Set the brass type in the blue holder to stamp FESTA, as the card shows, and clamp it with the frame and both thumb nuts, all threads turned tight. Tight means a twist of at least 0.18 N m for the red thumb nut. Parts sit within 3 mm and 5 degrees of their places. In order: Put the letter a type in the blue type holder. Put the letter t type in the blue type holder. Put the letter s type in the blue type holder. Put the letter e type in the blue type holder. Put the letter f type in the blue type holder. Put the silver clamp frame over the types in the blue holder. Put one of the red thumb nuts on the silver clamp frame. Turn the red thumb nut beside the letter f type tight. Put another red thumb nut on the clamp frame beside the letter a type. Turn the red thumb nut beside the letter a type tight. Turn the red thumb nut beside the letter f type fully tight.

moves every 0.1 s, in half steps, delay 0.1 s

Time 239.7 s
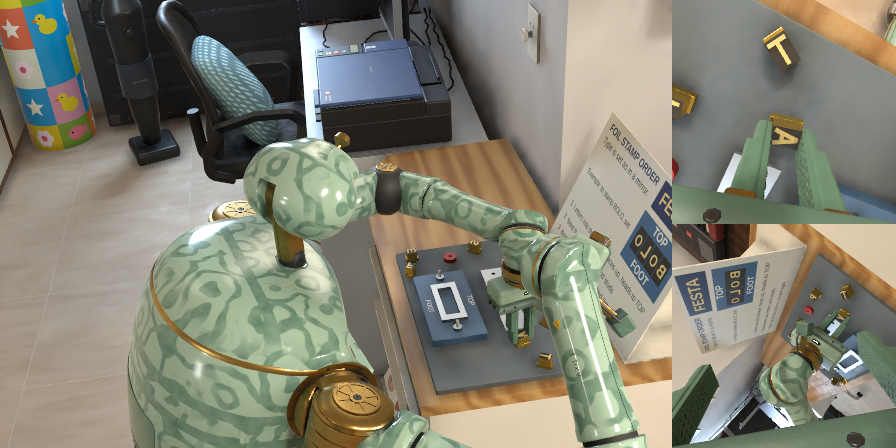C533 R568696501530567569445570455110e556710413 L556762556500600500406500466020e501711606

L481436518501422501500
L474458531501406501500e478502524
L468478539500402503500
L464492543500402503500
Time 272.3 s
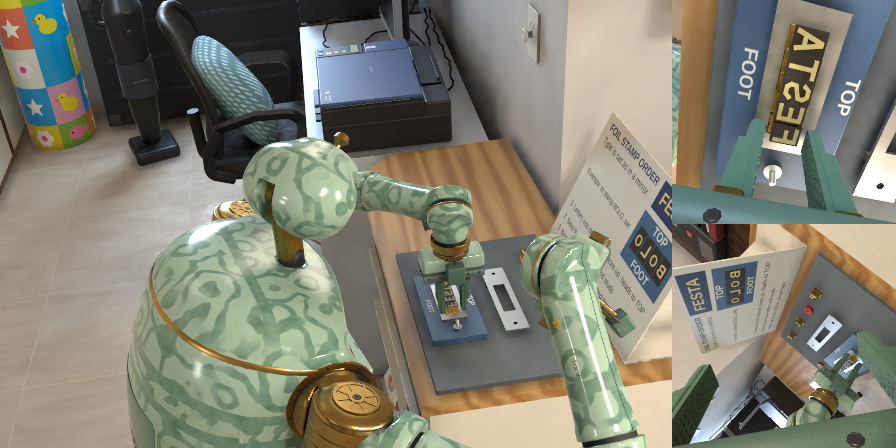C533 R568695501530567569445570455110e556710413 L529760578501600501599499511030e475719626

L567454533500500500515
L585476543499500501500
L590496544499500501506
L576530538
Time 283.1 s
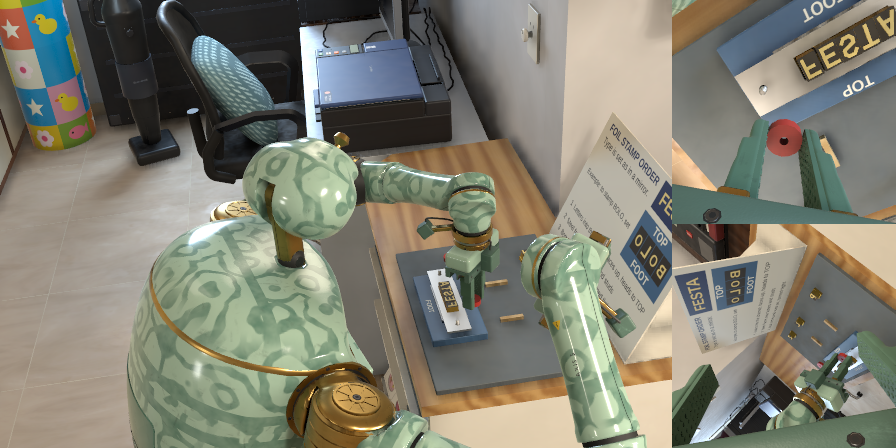C533 R568695501529566569445571455110e556710413 L535753569501600500557500582026e486714620

L475536491
L492526497
hold
hold
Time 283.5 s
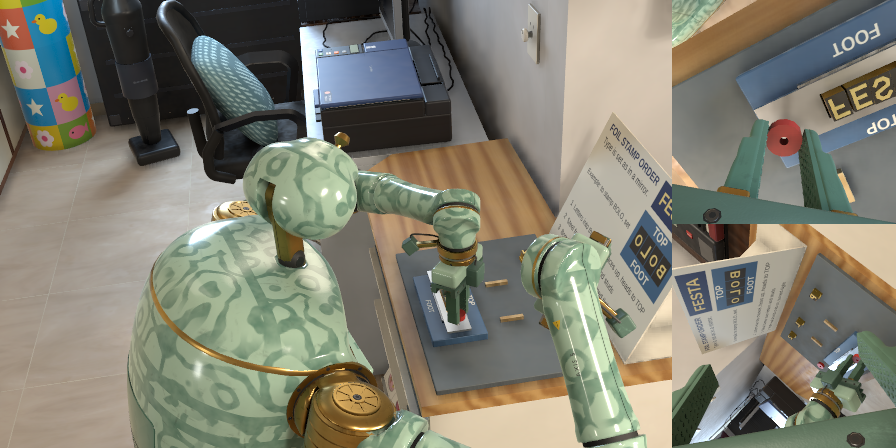C533 R568696501530567569445570455110e556710413 L530758567500600500554500584026e482719621

hold
L500504500501500499500
L499508499502500496500
L497508500
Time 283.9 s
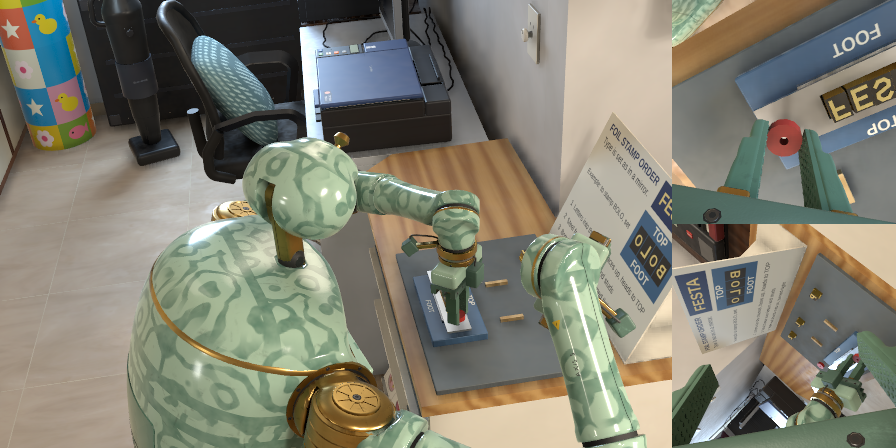C533 R568695501530567569445571455110e556710413 L530759567500600500554500584026e482719621

L499508501
L500508500
L500506500
L499504499
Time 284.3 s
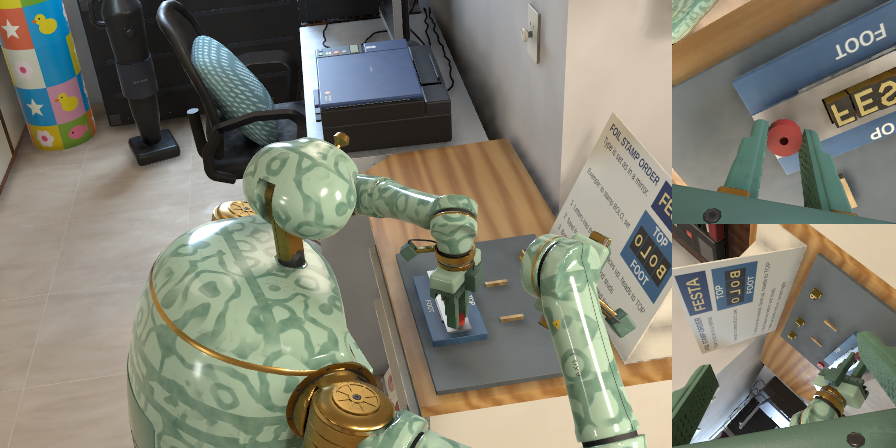C533 R568695501530567569445571455110e556710413 L530761567501600500554499584026e482721622

L497504500
hold
hold
L500502500500546500500
L499502499501592499500
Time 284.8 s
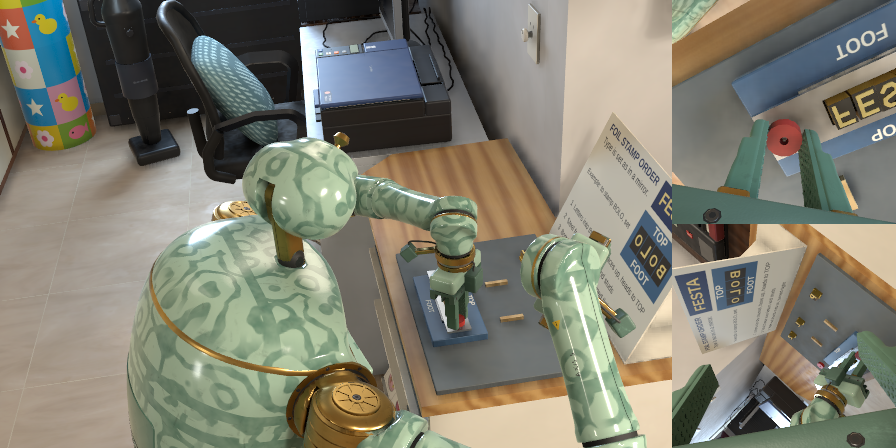C533 R568695501530566569445571455110e556710413 L530761567501600500554499584025e481721621

L499500499501612499500
L499500499500612500500
L499500499501612499500
L499500499501612499500
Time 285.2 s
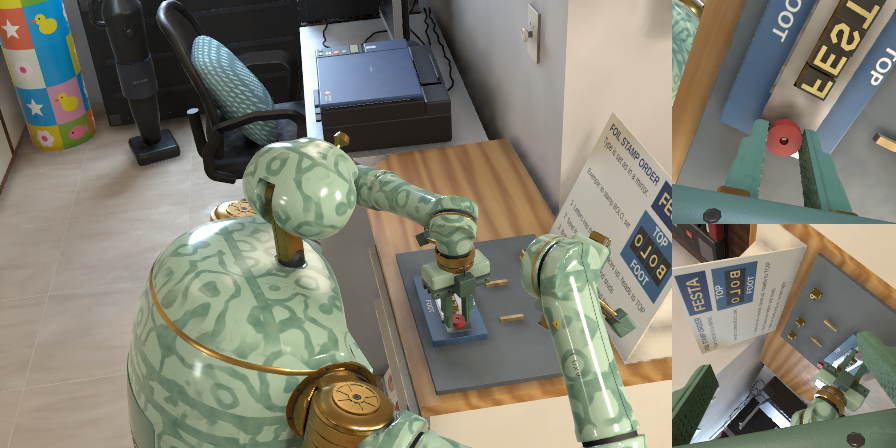C533 R568696501530567569445571455110e556710413 L530762567501600500597499525025e482715623

L500500497501612499500
L500500497501612499500
L500500497500612500500
L500500497500612500500
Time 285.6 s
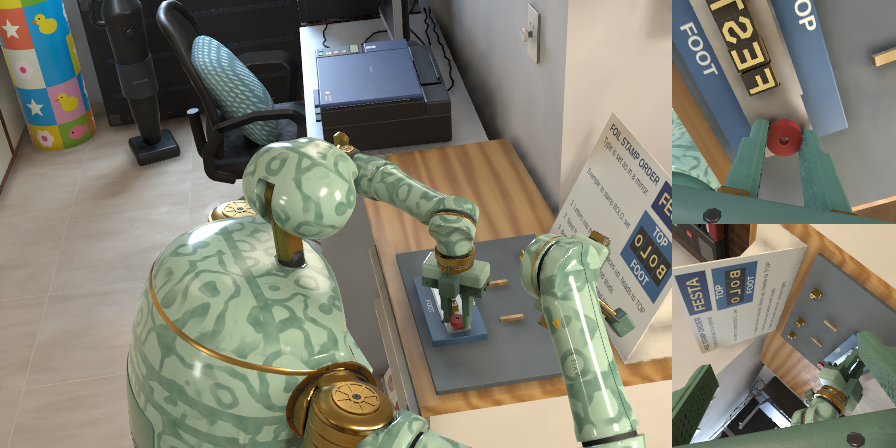C533 R568695501530567569445571455110e556710413 L529762567501600501584499445025e482709624

L500500497500612497500
L500500497500612497500
L502500496500612500500
L502500496500614500500
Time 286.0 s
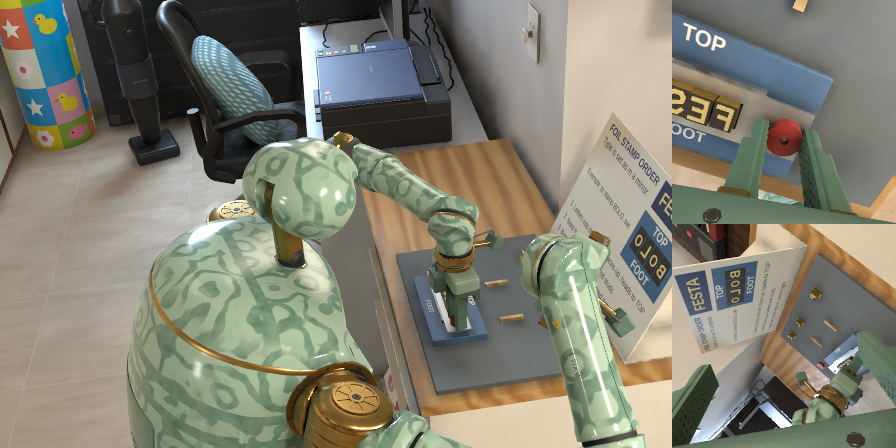C533 R568695501530567569445571455110e556710413 L529762568502600501516501401025e482703624

L502500496500614497500
L502498496500612497500
L502498496500612497500
L502498496500612497500
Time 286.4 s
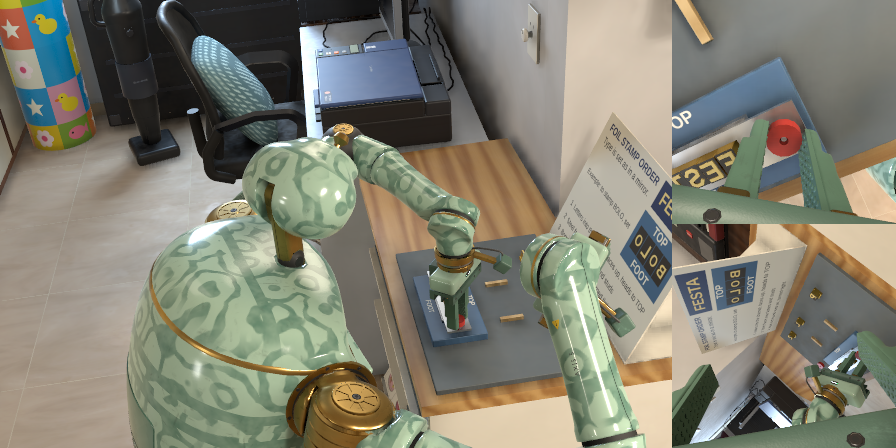C533 R568695501530567569445571455110e556710413 L529762568501600501437501422025e483698624

L503498494500612497500
L503498494500612497500
L503498494500614497500
L503498494500614497500
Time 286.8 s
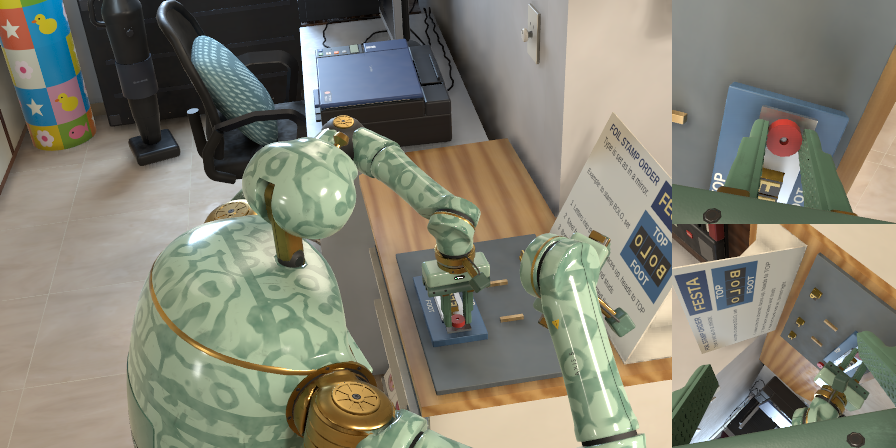C533 R568695501530567569445571455110e556710413 L529762568501600501400501494025e483693623

L503498494500612497500
L503498494500612497500
L503498494500614497500
L502498493500612497500
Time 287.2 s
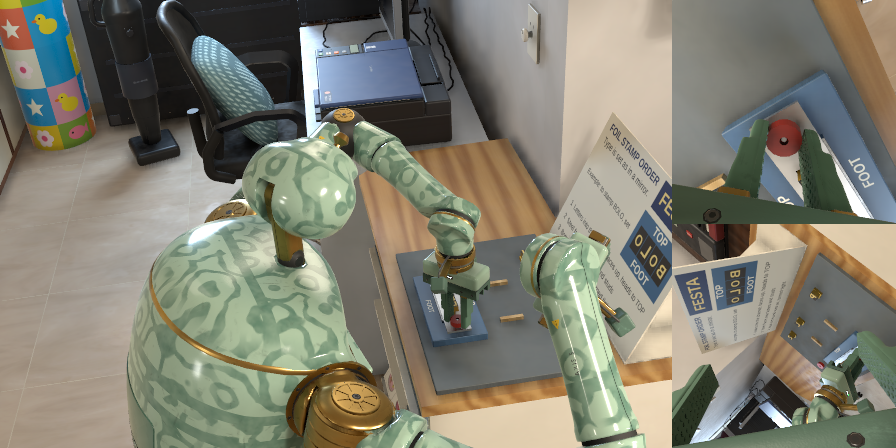C533 R568695501530567569445571455110e556710413 L529762568501600501429500570025e484689622

L502498493500612497500
L502498493500606497500
L502498493499566499500
L503498494499524499500
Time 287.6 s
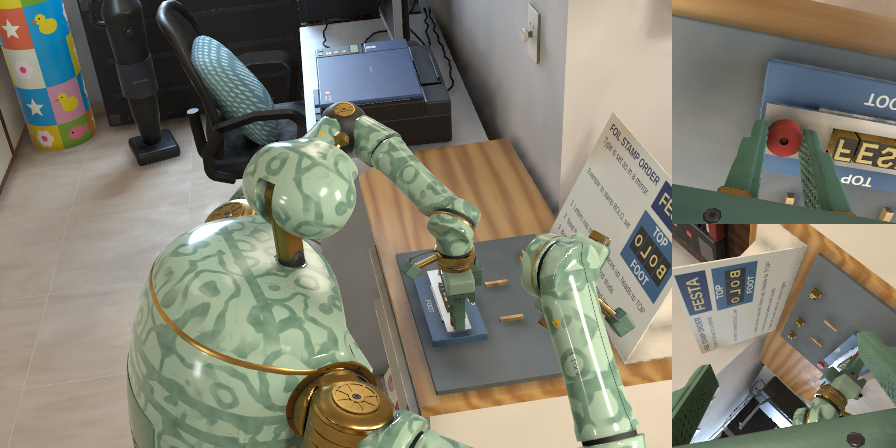C533 R568695501530567569445570455110e556710413 L529762568501600501503499600025e484685621

hold
hold
L502498493499500499510
L502498493499500499508
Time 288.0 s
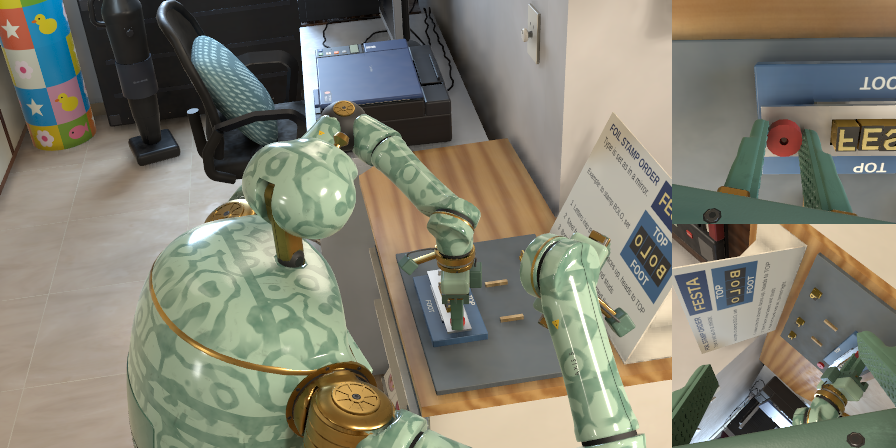C533 R568695501530567569445571455110e556710413 L529762568501600501513499599025e484685621

L502498496500492500500
L500498500500456500500
L500498500497418500500
L497498500499398501500
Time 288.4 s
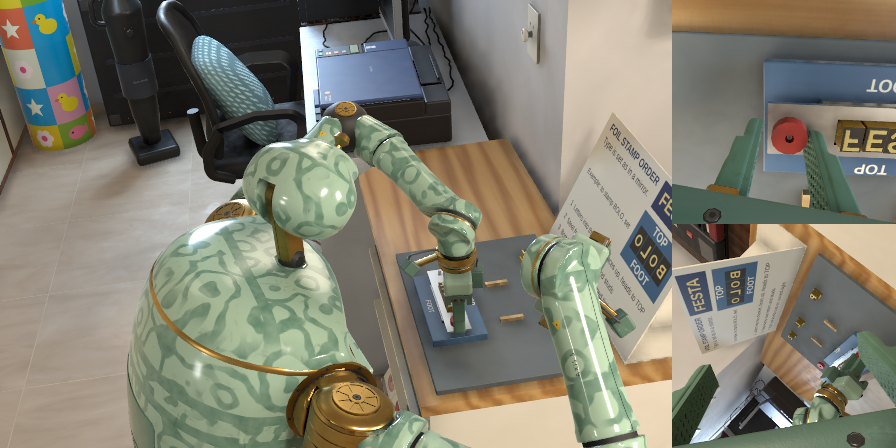C533 R568695501530567569445571455110e556710413 L530762567501600501500499600034e485686621

L499498499499396501500
L499500499499396501500
L500500500500396500500
L497500500500396500500
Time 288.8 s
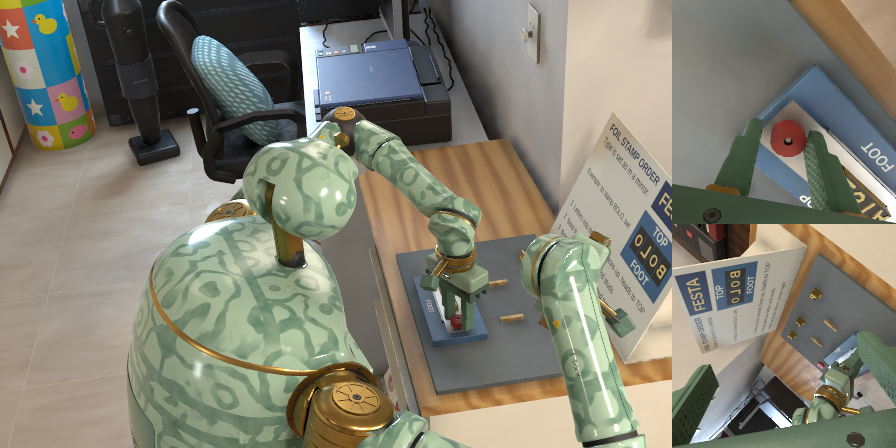C533 R568695501530567569445571455110e556710413 L530762567501600501431500572033e484689622

L499498501499394501500
L500498500499394501500
L500500500500396500500
L497500500500396500500
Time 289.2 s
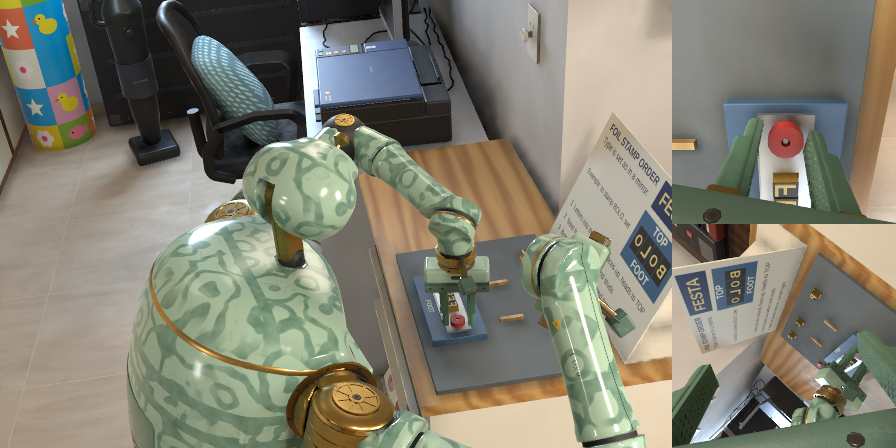C533 R568695501530567569445571455110e556710413 L530762567501600501400501503033e484693623

L497500500500396500500
L500500500499396501500
L500500500499396501500
L499498501500396500500
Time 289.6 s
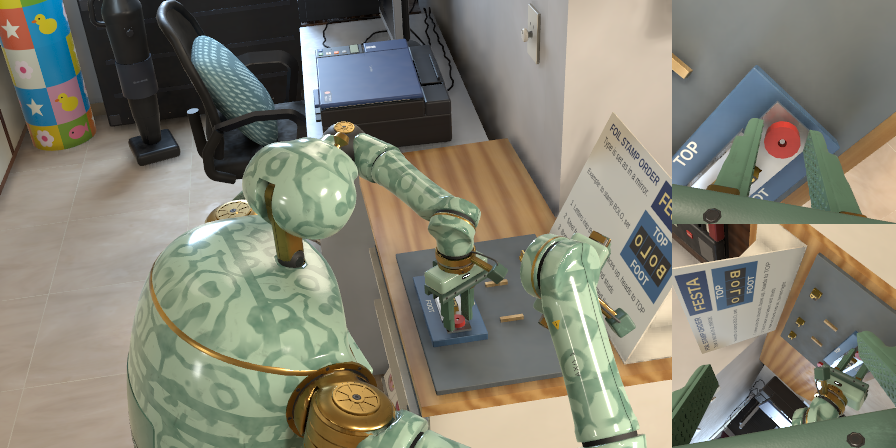C533 R568695501530567569445571455110e556710413 L530762567501600501427501432033e483698624

L497498500500396500500
L497500500500396500500
L500500500500396500500
L500500500500396500500
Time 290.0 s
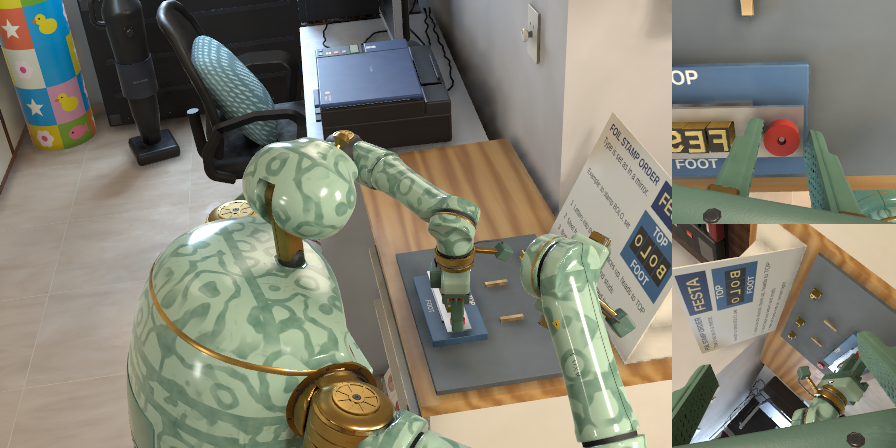C533 R568695501530567569445571455110e556710413 L530762567501600501496501400033e483703624

L499500501500396500500
L497500500500394500500
L499500499499394501500
L500500500499396501500
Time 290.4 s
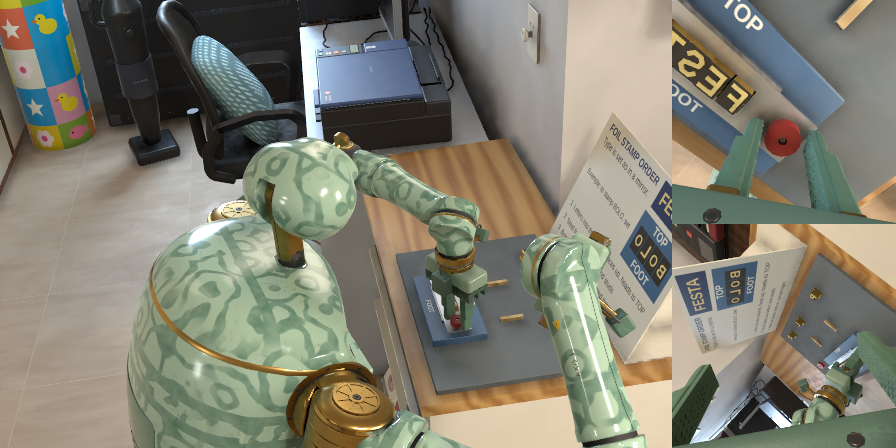C533 R568695501530567569445571455110e556710413 L530762567502600501568500427033e482708624

L499498501500396500500
L497498500500396500500
L499500499500396500500
L500500500500396500500
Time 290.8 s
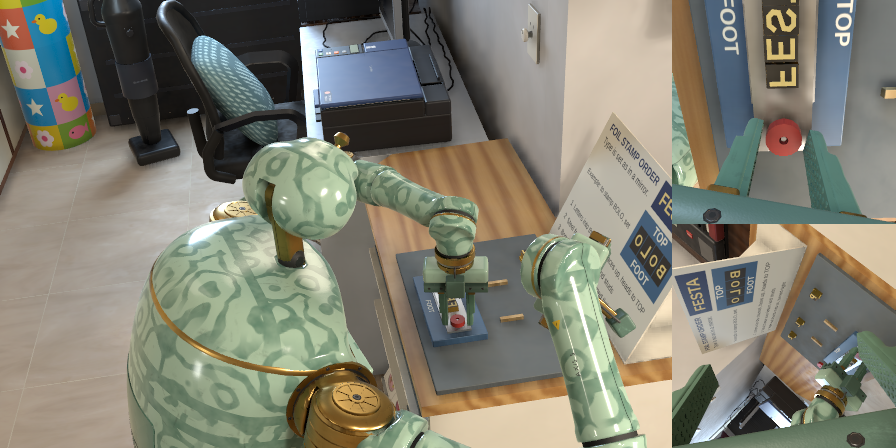C533 R568695501530567569445571455110e556710413 L529762567502600500600499496033e482714623

L500500500500396500500
L500500500500396500500
L500500500500404500500
L497500500500440500500
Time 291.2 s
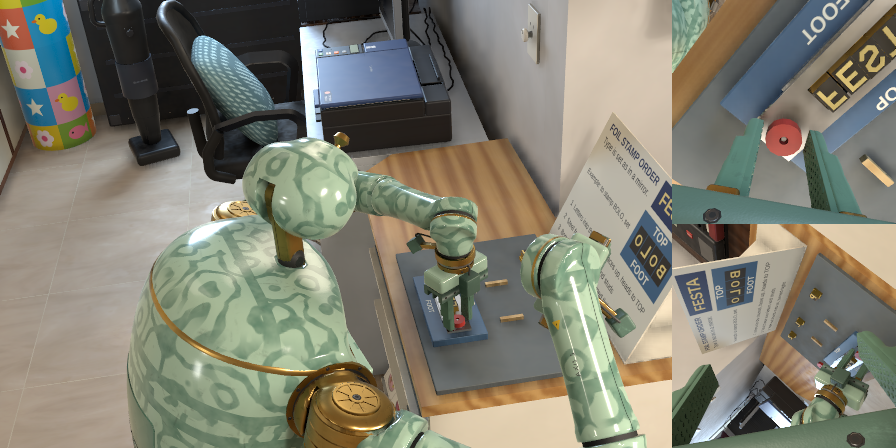C533 R568695501530567569445571455110e556710413 L530762567502600501574498567033e482720622

L497500500500478500500
hold
L500498500500502500467
hold
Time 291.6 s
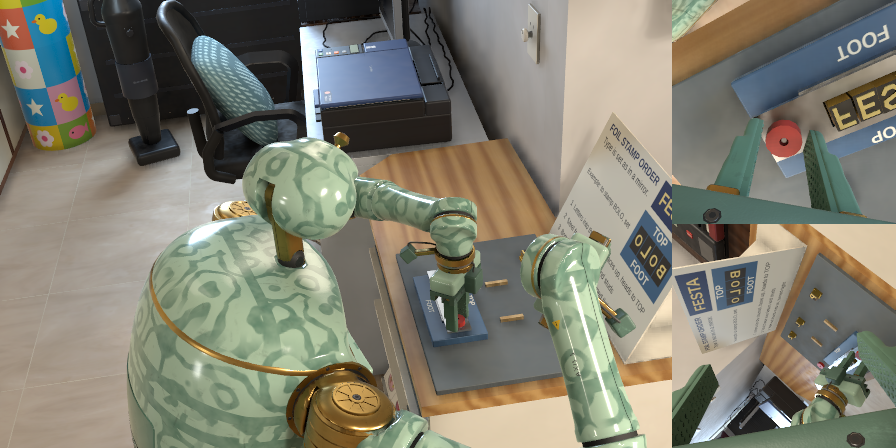C533 R568695501530567569445571455110e556710413 L530762567502600501553498585033e481722621

L500498500500500500500
hold
L500498500500508500500
L499498499500546500500
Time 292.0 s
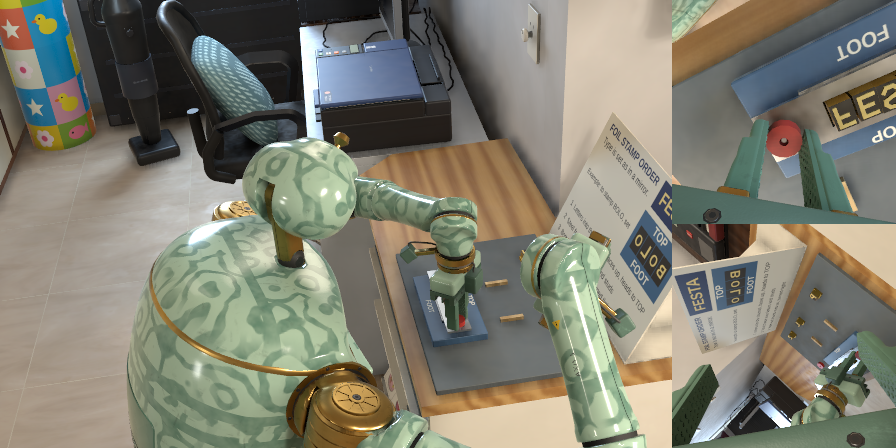C533 R568695501530567569445571455110e556710413 L530762567502600501554498584026e481722621

L499498499500588500500
L499498499500608500500
L499498499500612500500
L499498499500612500500
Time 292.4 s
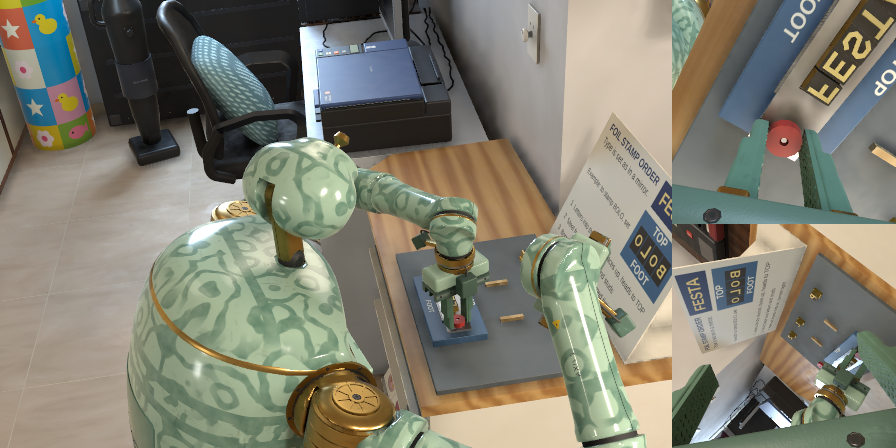C533 R568695501530567569445571455110e556710413 L530762567502600501594498535026e481718622

L500498497500612500500
L500498497501612499500
L500498497501612499500
L500498497500612500500
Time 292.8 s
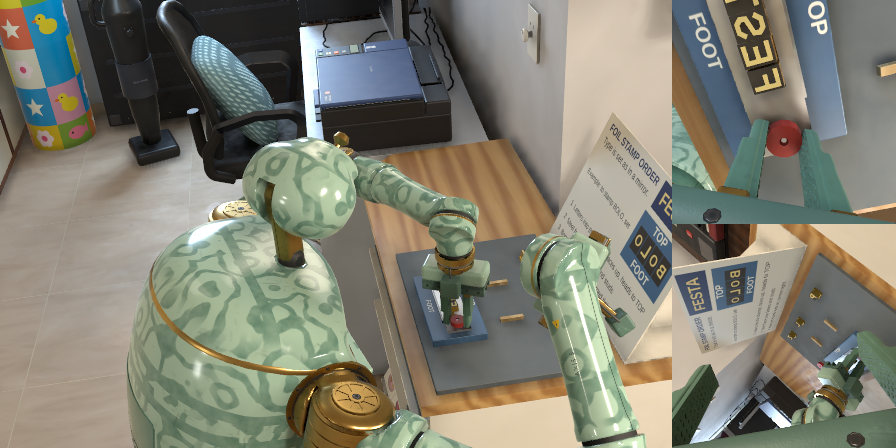C533 R568695501530567569445571455110e556710413 L529762567501600501589499454026e482711624

L500496497500612500500
L500496497501612499500
L500496497500612497500
L500496497500612497500
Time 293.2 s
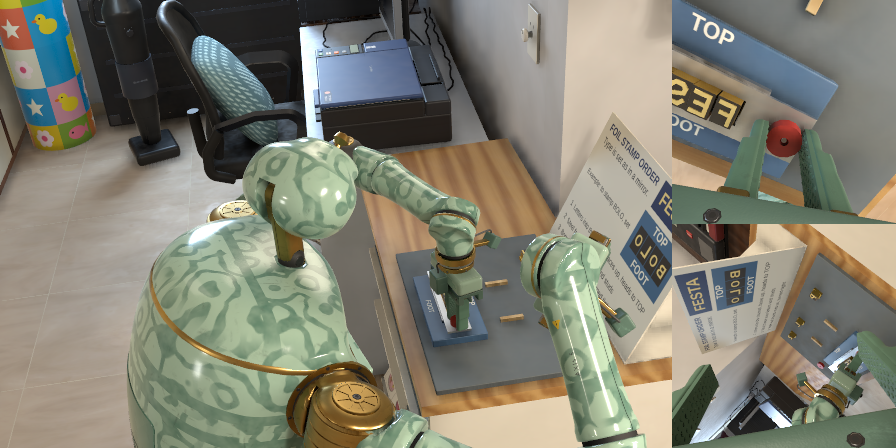C533 R568695501530567569445570455110e556710413 L529762568501600501525501403026e482705624

L502496496501612499500
L502496496501612499500
L502496496500612497500
L502496496500612497500
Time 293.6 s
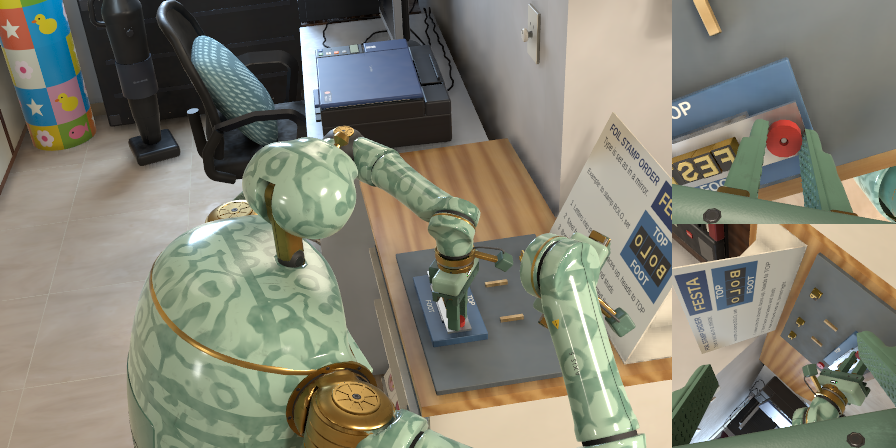C533 R568695501530567569445571455110e556710413 L529762568501600501446501416026e483700624

L502496496500612497500
L502496496501612499500
L502496496501612499500
L503496494500612497500
